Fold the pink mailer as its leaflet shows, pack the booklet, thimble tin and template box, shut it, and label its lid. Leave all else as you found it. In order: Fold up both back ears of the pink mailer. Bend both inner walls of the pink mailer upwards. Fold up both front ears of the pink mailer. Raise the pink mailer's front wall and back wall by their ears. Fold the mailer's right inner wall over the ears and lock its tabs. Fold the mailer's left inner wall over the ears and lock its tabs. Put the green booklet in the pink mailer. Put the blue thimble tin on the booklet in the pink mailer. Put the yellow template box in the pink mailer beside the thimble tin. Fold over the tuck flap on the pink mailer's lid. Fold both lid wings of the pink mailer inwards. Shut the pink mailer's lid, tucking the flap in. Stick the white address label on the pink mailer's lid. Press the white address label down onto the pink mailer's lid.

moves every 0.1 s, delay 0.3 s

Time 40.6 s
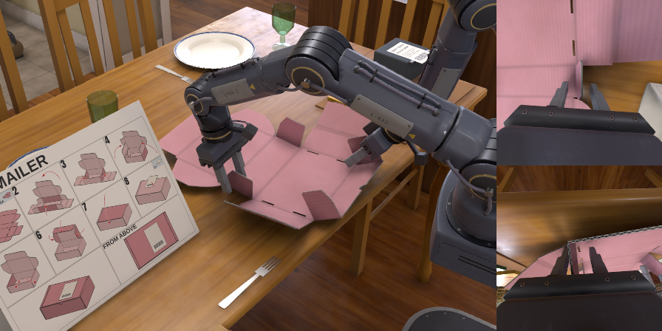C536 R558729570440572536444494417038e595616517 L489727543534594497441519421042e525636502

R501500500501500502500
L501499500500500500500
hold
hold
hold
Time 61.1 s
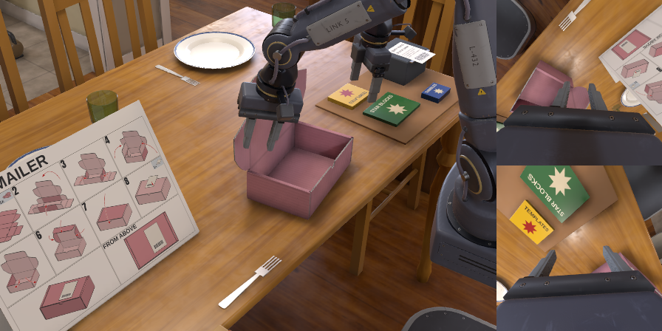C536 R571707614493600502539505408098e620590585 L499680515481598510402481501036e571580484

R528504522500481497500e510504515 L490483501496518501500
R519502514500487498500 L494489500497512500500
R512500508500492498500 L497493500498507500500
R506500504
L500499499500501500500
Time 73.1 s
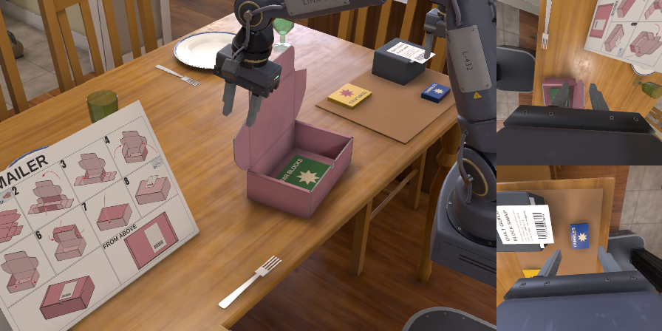C536 R625708651500600500580500440071e647590603 L492667516485599508414483548040e568581482

hold
R501511499500501500497
R501524499500501500494
R501537500
R502542501500501500493
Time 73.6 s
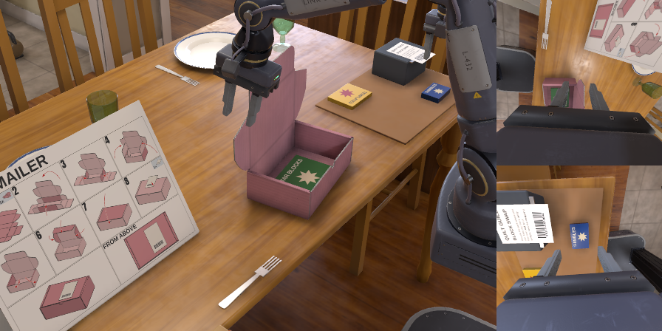C536 R625710650500600500579500439071e646591604 L492667516485599508414483548040e568581482

R502540500
R501531499
R501520499
R501511500
hold
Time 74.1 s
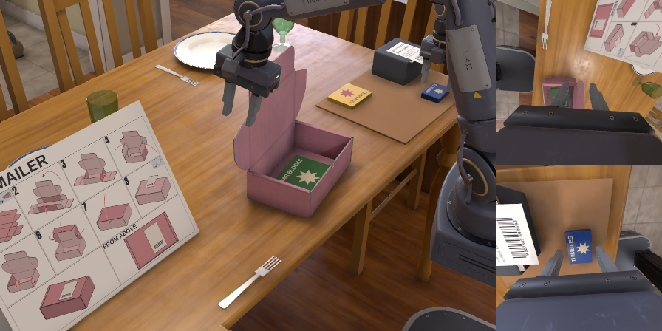C536 R625730651500600499579500438064e640603615 L492667517485599508414483548040e568581482

hold
R500499499
hold
R501499499500500500497
hold
hold
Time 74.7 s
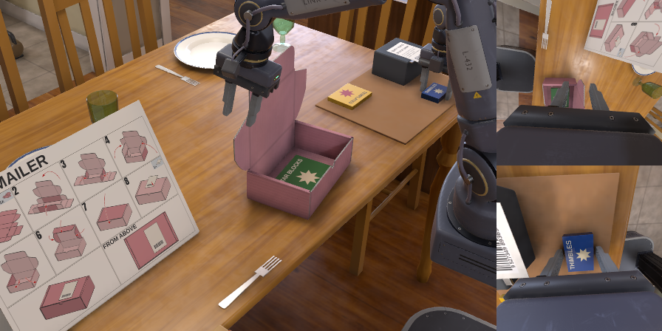C536 R626733651500600500579500438064e639605617 L492667516485599508414483548040e568581482

hold
R500499500500500500497
hold
R500500499500500500497
hold
R500499499500500500497
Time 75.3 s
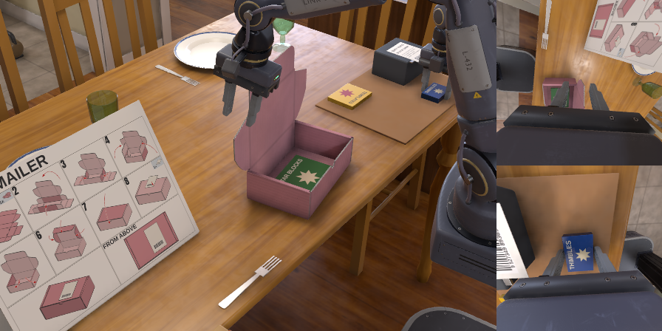C536 R626733651500600500579500438058e639605617 L492667516485599508414483548040e568581482

hold
R501499499501500500497
hold
R500497499500500500500
R500486500e500492492
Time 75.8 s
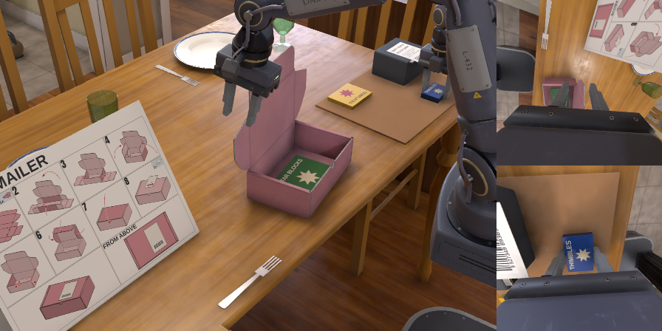C536 R626733651500600500579500438052e639605617 L492667517485599508414483548040e568581482

R500472500e504483485
R501459499e510476478
R500451498e514473474
R496451496e514474473
R492458492e511479476
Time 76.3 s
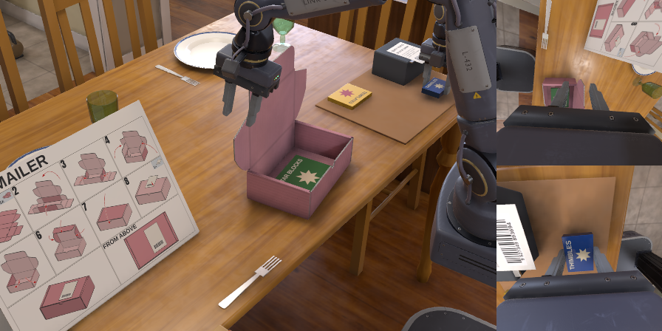C536 R626725651500600500579500438052e641598611 L492667517485599508414483548040e568581482

R479470482500499500500e503485479
R468484472500498500500e494490483
R459493466500497500500
R455498463500497500500
R453500460500497500500
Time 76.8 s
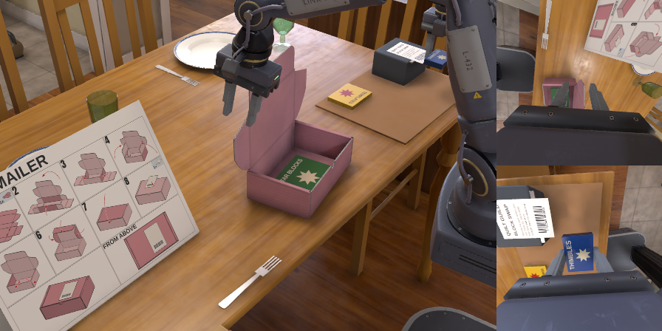C536 R619705646500600500579500439052e645588598 L492667516485599508414483548040e568581482

R452500460500497500500
R453500461500497500500
R452500461499497501500
R453500461499497501500e470504484
R453500460500497500500e468505482
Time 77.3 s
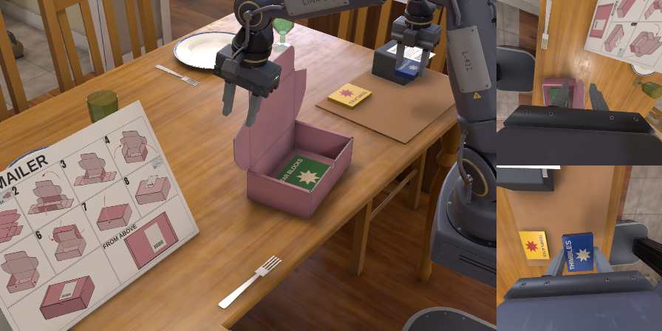C536 R595704626500600500582500443052e634587592 L492667516485599508414483548040e568581482

R452500460500497500500e468507482
R453500461500497501500
R455501461500497501500
R457502460
R461504460500499500500
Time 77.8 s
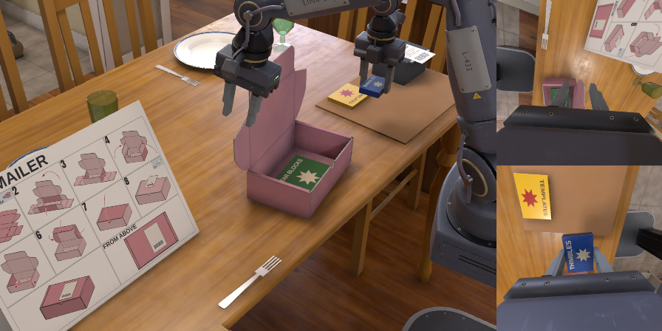C536 R569704605500600500585500448052e618590583 L492667516485599508414483548040e568581482

R462506459
R466508459500499500500
R471509460e476515477
R476508465e480513479
R481506473e485511484
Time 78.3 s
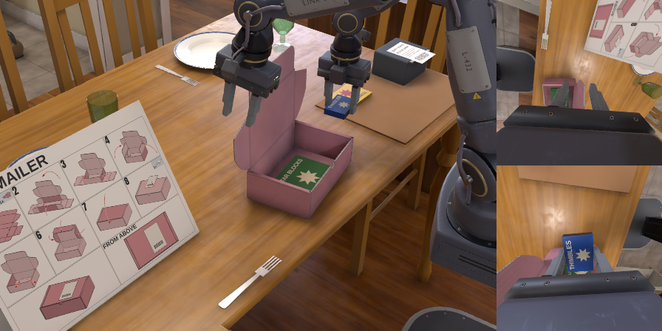C536 R547707583500600500587500450052e603596572 L492667516485599508414483547040e568581482

R488504483e490508490
R494502490
R497501495
hold
R501499500
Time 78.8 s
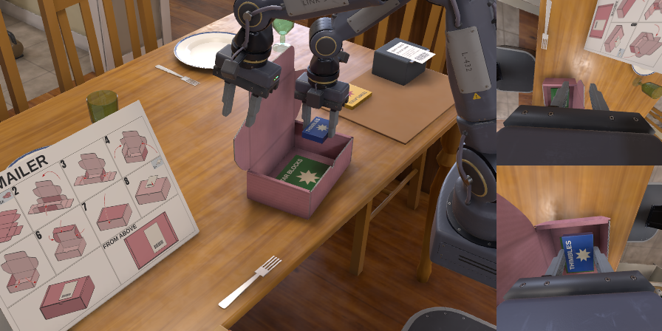C536 R536711569501600500587500451052e596602564 L492667516485599508414483547040e568581482

hold
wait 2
R502499501
hold
R502499501
hold
